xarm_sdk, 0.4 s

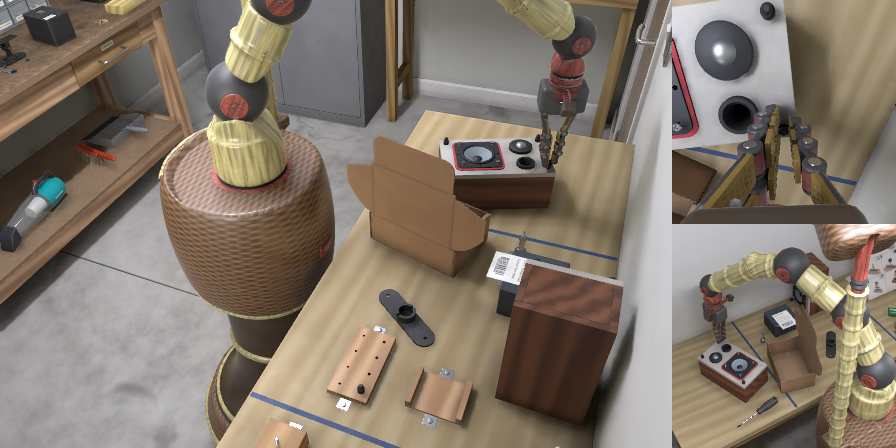R 629 300 137, 0 -1 -100, 96 30 0, 9. Base. Camera 692 -876 935, -35 66 -66, 91 41 -7
arm.set_servo_cartesian([628.7, 299.9, 137.1, 180.0, 0.4, 107.2])
arm.set_gripper_position(56)
base.move(0.0, 0.0, 0.0)

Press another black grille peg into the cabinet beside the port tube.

arm.set_servo_cartesian([629.2, 299.5, 120.0, 180.3, 0.5, 107.2])
arm.set_gripper_position(53)
base.move(0.0, -0.1, 0.0)
